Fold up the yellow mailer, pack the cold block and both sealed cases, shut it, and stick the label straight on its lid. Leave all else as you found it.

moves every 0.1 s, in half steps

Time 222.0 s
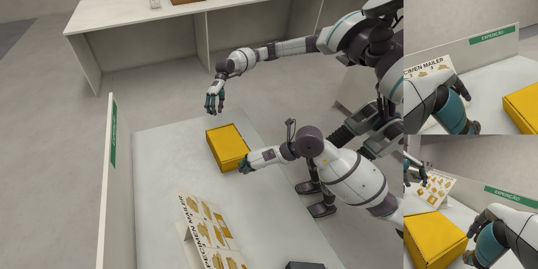C545 R507689478501591458436469430029t521533653i530582654m505583654e605668598 L537676372480594527596513525030t521476653i522405655m509446593e659682311

R478498457532440515500 L542492371500502511500t500491500i501511500
R480498461529446514500 L545498389498502512500t500502500i500503500
R482498466524454512500 L545500408498500512500t501492498i502511498m500500498
R484500472522460511500 L544502422497500510500t501500500i500503500m500500501e597478484
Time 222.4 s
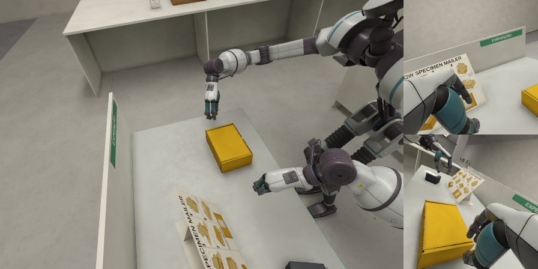C545 R503689471503597477469479407029t521533653i530582654m505583654e589666583 L546676350473593526595521525018t522470653i523416654m509446592e684670301

R487500473521462509500 L545504430496500512500t500497500i500504500m500500501e587532517
R487500473521464509500 L548508431494500513500t500501500m500500501e576578545
R487502473521464509500 L550514432494500513500t501487498i502514497m500500497e567600564
R490500480516474508500 L557514427493500516500t500499500i500501500m499500500e574590565
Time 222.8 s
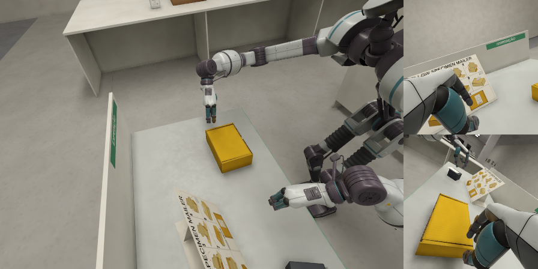C545 R501689466500600491495491401029t521533653i530582654m505583654e579662572 L555677336464590524592531523009t522464652i524423654m509446591e700682307

R495498489508486503500 L567516421492500518500t499499500i500501500m500500501e591566560
L579516412491500521500t499505501i499493501e606548558
R501498502500500500500 L586516404490500523500e608540564
R501500502 L590520397488500524500e606536569
